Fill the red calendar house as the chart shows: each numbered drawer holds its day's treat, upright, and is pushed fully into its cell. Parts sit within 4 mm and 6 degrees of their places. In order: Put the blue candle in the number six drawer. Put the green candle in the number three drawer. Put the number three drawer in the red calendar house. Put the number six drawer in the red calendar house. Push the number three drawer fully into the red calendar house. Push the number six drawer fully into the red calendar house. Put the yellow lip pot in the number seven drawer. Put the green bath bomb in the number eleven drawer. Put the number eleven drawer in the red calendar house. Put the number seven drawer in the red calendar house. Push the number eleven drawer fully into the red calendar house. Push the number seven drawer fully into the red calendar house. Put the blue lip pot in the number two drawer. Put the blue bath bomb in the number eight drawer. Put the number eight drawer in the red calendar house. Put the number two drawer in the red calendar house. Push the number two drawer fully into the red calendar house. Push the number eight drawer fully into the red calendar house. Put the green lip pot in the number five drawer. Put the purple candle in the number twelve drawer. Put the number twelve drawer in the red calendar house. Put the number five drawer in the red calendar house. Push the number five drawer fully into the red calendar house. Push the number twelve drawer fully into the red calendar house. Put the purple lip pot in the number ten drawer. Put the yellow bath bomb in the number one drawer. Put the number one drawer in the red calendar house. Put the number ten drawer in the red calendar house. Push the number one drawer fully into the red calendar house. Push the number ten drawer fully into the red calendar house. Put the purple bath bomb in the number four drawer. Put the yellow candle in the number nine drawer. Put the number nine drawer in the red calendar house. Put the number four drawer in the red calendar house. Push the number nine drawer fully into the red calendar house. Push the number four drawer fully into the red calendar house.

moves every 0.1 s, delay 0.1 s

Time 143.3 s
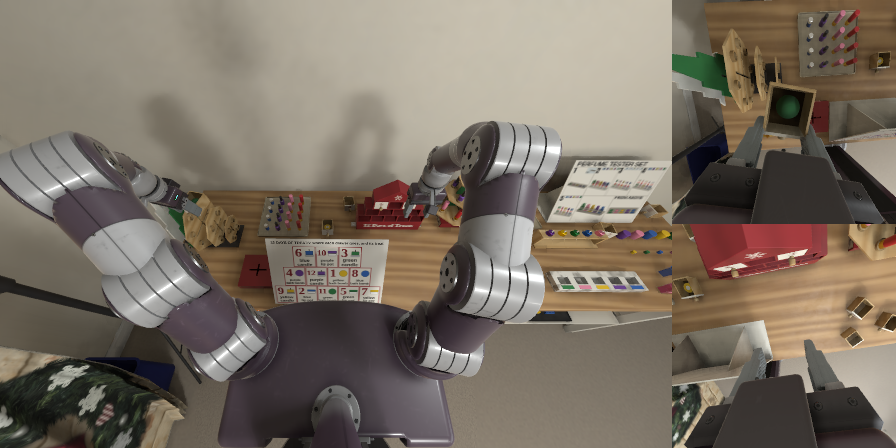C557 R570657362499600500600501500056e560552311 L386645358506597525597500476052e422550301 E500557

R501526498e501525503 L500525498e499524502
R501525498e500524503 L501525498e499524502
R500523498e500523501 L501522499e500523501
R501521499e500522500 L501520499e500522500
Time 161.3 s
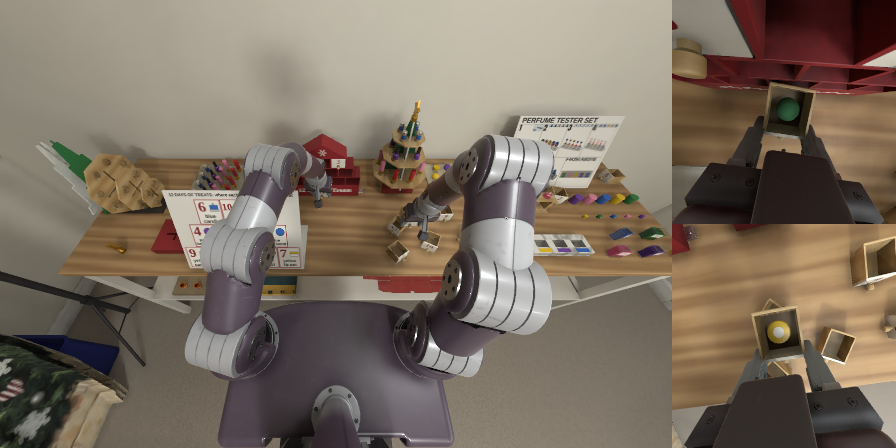C557 R570671363500597526600500500052e561557310 L487677404505593536599500488052e472578332 E500557

L501496505494491501500
L501496506495492501500
L501496506496495500500
L500497504498497500500
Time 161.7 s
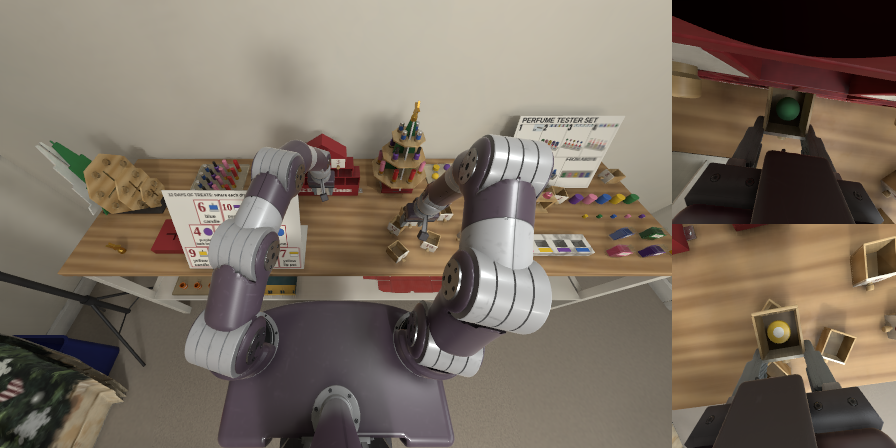C557 R570672363500597526600500500052e560557310 L489676406500596528600500498052e474581334 E500557

hold
hold
hold
L498498504
L498498510
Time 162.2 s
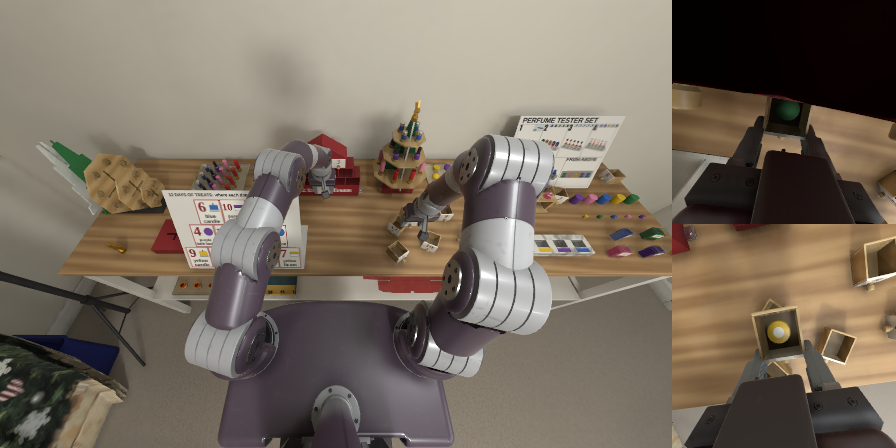C557 R570671363500597526600500500052e561557310 L489676407500596527600500500052e474583334 E500557

L498498514501499500500
L498498513
L498498508
L498498503501499501514
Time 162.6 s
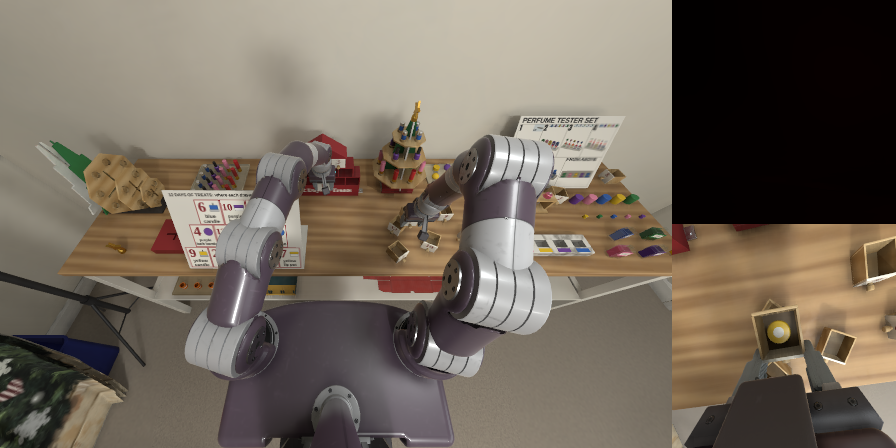C557 R570671363500597526600500500052e561557310 L489676412500596527600500500052e474587336 E500557

L498498500501499501510
hold
hold
L500499497
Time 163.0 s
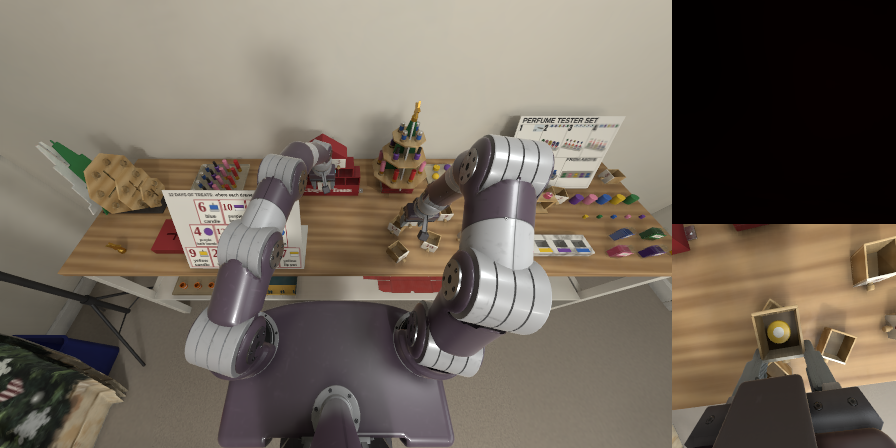C557 R570671363500597526600500500052e561557310 L489675413499596527600501501062e475588337 E500557

L500499487
L499500477
L499505476499500500500
L499510482498500500500
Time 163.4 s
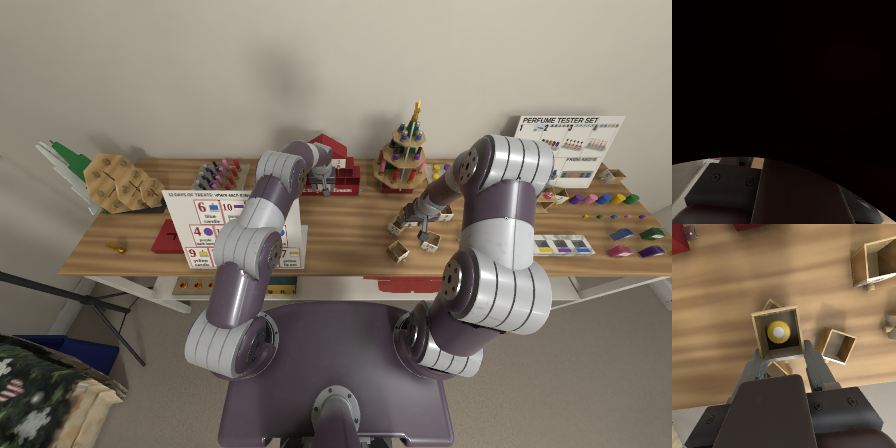C558 R570672363500597526600500500052e561557310 L489676408499596528600501501062e475583334 E500557

L500509490
hold
hold
L499498499500500500460
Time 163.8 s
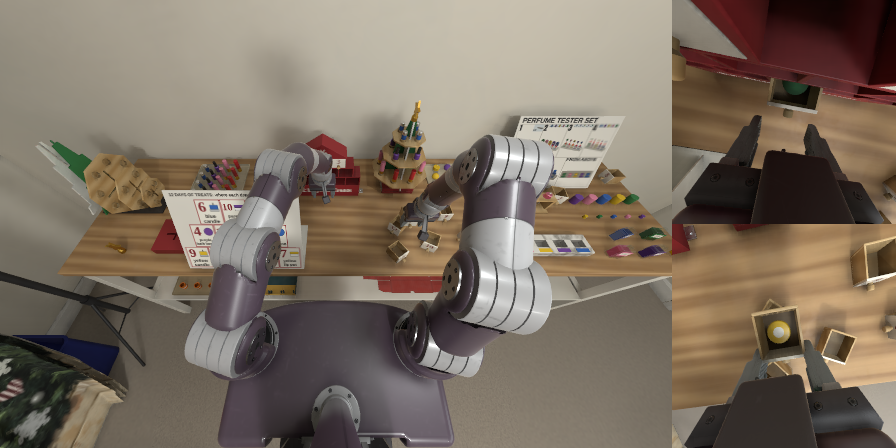C557 R570671363500597526600500500052e561557310 L489679404499597526600501501062e475582334 E500557

L499498499500500500460
L499499499500500500460
L499499499500500500481
hold
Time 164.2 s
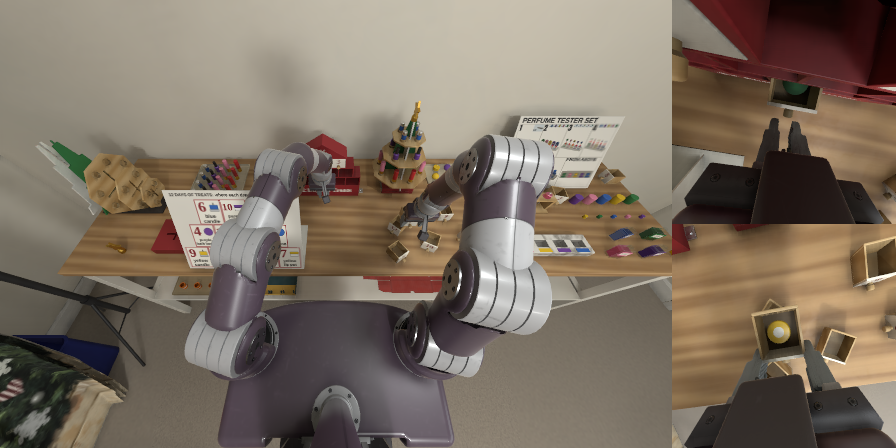C557 R570671363500597526600500500052e561557310 L489679404499597526600501501017e475582334 E500557

hold
L500499500
L500499504
L500499509
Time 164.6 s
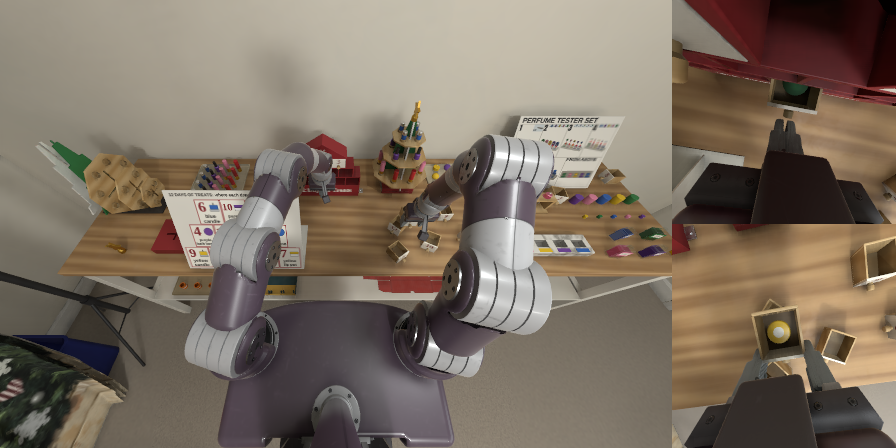C557 R570671363500597526600500500052e561557310 L489679404499597526600501501004e475583334 E500557

L499499512
L499500513
L499500513
L499499511
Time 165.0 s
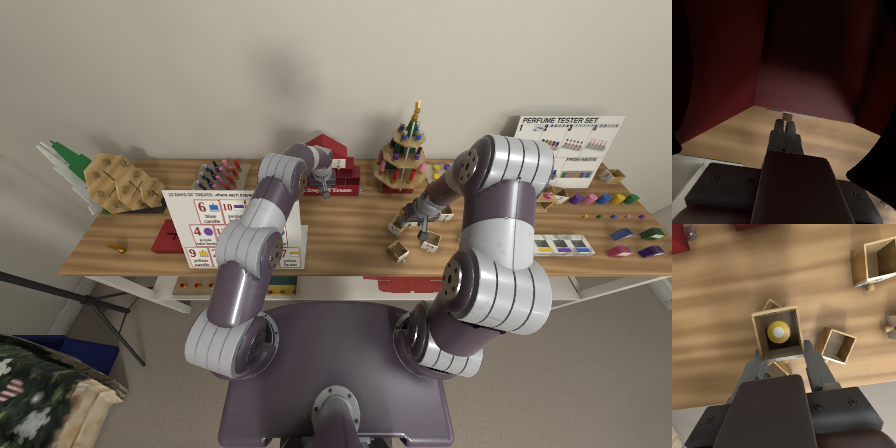C557 R570671363500597526600500500052e561557310 L489679409499597526600501501004e475587336 E500557

L499498507
hold
hold
L500499501
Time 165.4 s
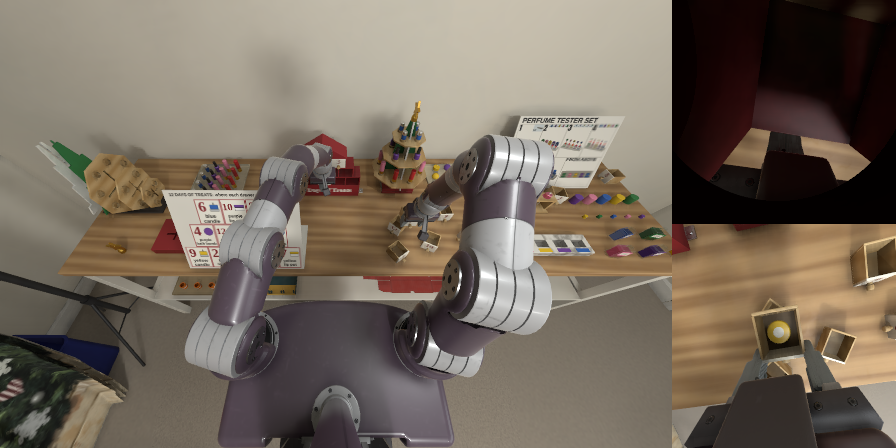C557 R570671363500597526600500500052e561557310 L489679412499597525600501501004e475590338 E500557

R498499501 L500497500
R489499507500499500500 L500486497501500499500
R478499513500498500500 L500473493501501499500
R471498517500498500500 L499459493
R469497519501498500500 L499449495
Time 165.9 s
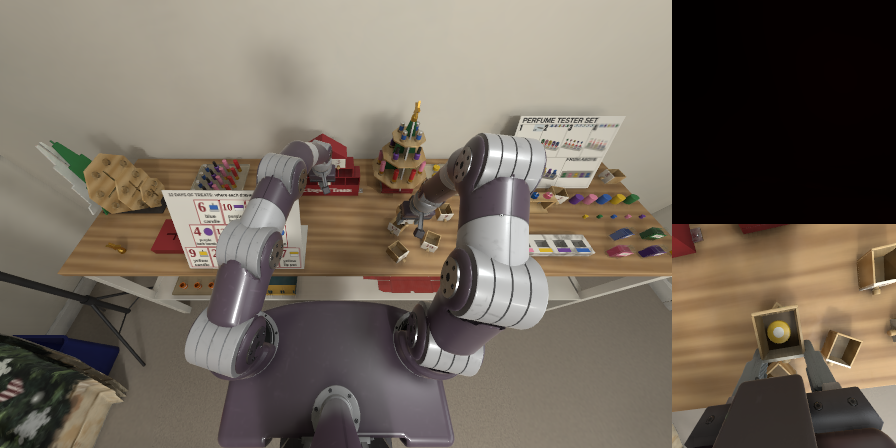C557 R566672366500597525600500501052e558558312 L489674411500596526600500501004e474585336 E500557

R469497520501498500500 L497445493
R469498520501497500500 L495445488
R469498520501497501500 L490450479
R469498520 L485455470
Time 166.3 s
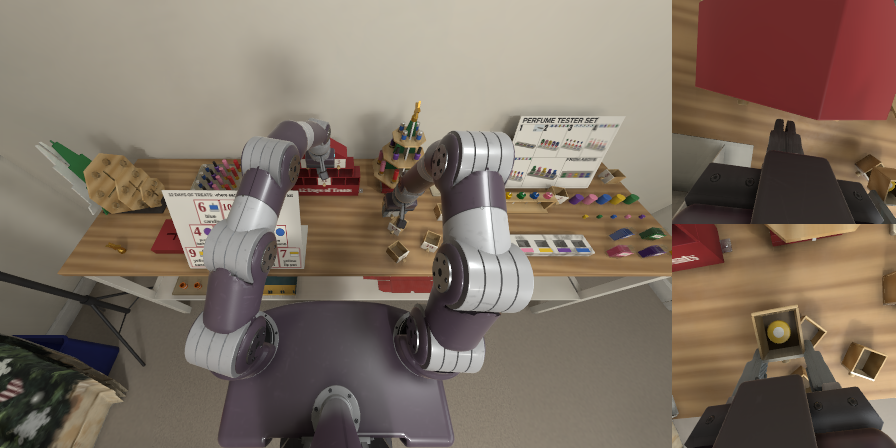C557 R554671375500597526600499504052e552560317 L488652408500596527600500500004e473571330 E500557

R469498519501498500500 L481464462
R469498519500497500500 L479470456
R469498520 L478475453
R469499520501498501500 L477477452
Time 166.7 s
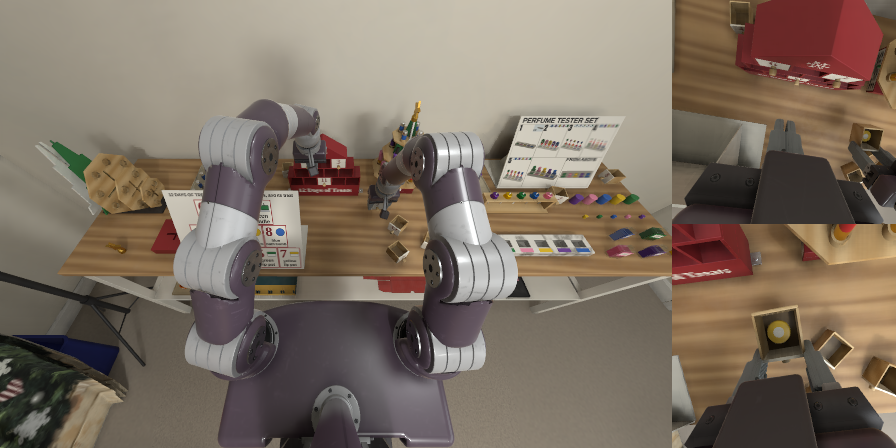C557 R541671383499597525600500508052e545563321 L482637394500596527600500500004e468553316 E500557

R469499520501497501500 L477478451
R470499519501497500500 L477478451499500500500
R473502517501497500500 L477478452
R477506516501497500500 L477478452
